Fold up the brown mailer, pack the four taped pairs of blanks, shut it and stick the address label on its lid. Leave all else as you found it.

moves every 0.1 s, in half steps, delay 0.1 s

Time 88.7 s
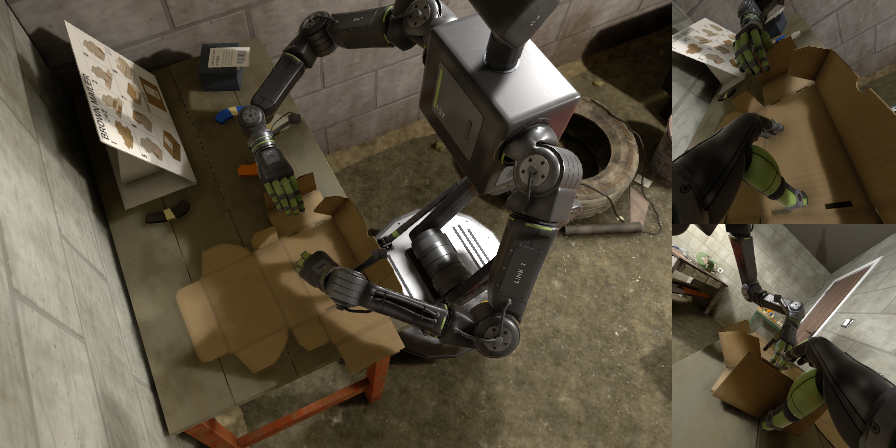C561 R468782421529574439532433434094t514488623i521596627m504600625r488600622l472600605e486750525 L488796377503600508565504424096t516511622i521395625m504393625r488393621l472397603e571762334

R508456488470500486500t501509503e522544486
R508460484470498486500t501510502e524546480
R510466480472498486500t501509502e524546474
R512474476476500488500t501508502e524546472
R516480474484500492500e520538474 Lm500507503
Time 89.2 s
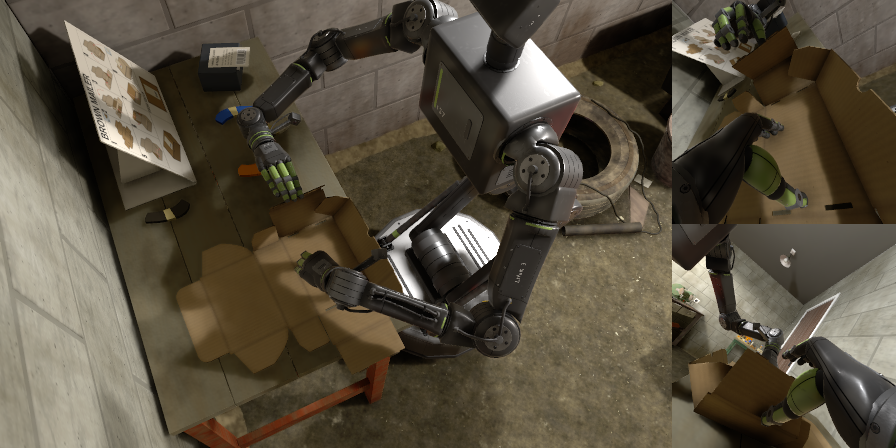C561 R470770418537552423523414453086t515496625i521596627m504600625r488600622l472600605e492762520 L488796377503600508565504424096t515511622i521395625m504394625r488393621l472397603e571762334

R516484472e514528476
R514490472t500501500e510520478
R512496476t500499499e508516482 L510526498m500507502
R508498484t500497499e506510488
Rt500496499
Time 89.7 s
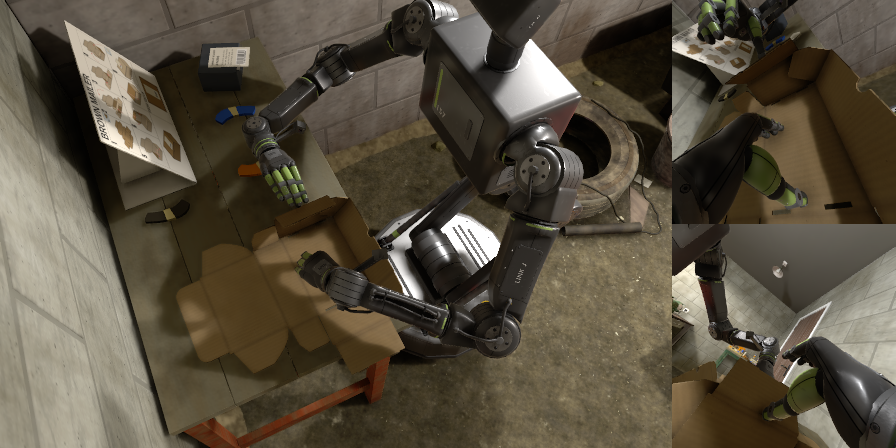C561 R473767411538547421521412457084t515499626i521596627m504600625r488600622l472600605e494767515 L489796377503600508565504424096t515511622i521395625m504394626r488393621l472397603e572762334

Rt500496499
Rt500496499
Rt500495499 Lm500507501
Rt500495499
Rt500495499
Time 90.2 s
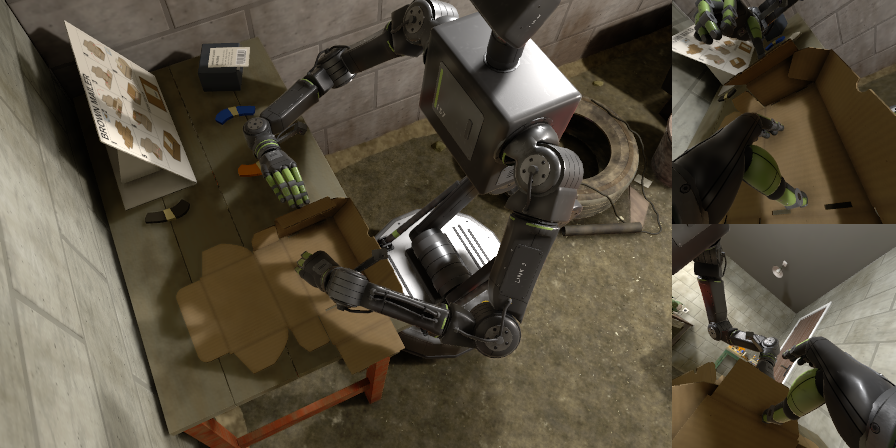C561 R474767411538547421521412458086t515497625i521596627m504600625r488600622l472600605e494767515 L489796377503600508565504424096t515511622i521395625m504394625r488393621l472397603e571762334

Rt500494499
hold
hold
R492514516512500506500t500494498
R482520534524502512500t500493498
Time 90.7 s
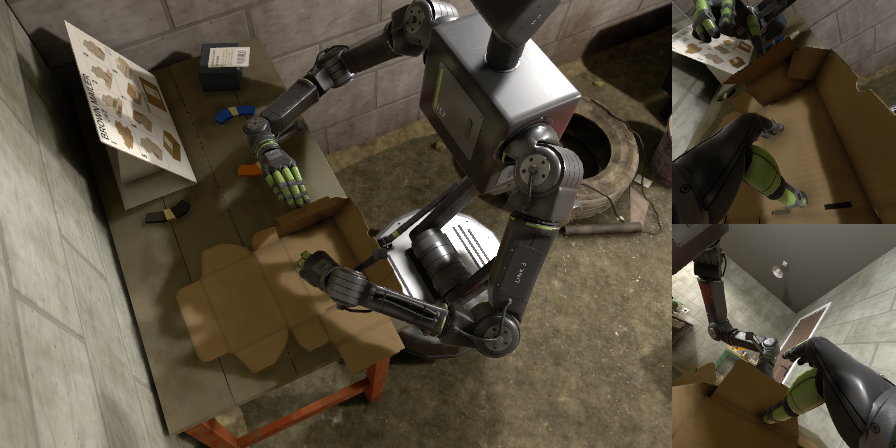C561 R474767411538548421521412457086t515496625i521596627m504600625r488600622l472600605e494765516 L489796377503600508565504424096t515511622i521395625m504394625r488393621l472397603e571762334

R480512538530502514500
R482496534530500512500t500494498 Lm500507503
R484482526528500512500t500501500
R492474514528500514500t500504501
R498458500530500514500e466442512
